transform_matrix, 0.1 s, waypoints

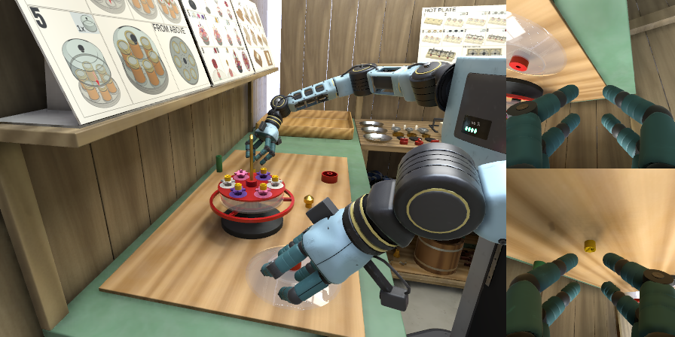R 478 -552 61, 55 39 -74, -58 82 1, 26, tips 18 -21 132, 19 21 132, -19 20 131, -19 -20 131. L 609 150 146, 43 -52 -74, 77 64 0, 24, tips 18 20 131, 19 -20 131, -19 -20 131, -19 21 131. Base. Camera 731 470 427, -22 -91 -36, -97 23 -1
right matrix: -0.606 -0.578 0.546 0.478 -0.425 0.816 0.392 -0.552 -0.673 0.006 -0.740 0.061; gripper: 0.026; thumb: 0.018 -0.021 0.132; index: 0.019 0.021 0.132; middle: -0.019 0.020 0.131; ring: -0.019 -0.020 0.131
left matrix: -0.472 0.769 0.431 0.609 0.568 0.639 -0.519 0.150 -0.674 0.000 -0.739 0.146; gripper: 0.024; thumb: 0.018 0.020 0.131; index: 0.019 -0.020 0.131; middle: -0.019 -0.020 0.131; ring: -0.019 0.021 0.131
base: 0.000 0.000 0.000

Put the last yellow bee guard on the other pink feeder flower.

right matrix: -0.606 -0.578 0.547 0.480 -0.428 0.816 0.388 -0.551 -0.670 0.001 -0.742 0.058; middle: -0.019 0.020 0.132
left matrix: -0.472 0.769 0.431 0.609 0.567 0.639 -0.520 0.151 -0.675 -0.001 -0.738 0.146
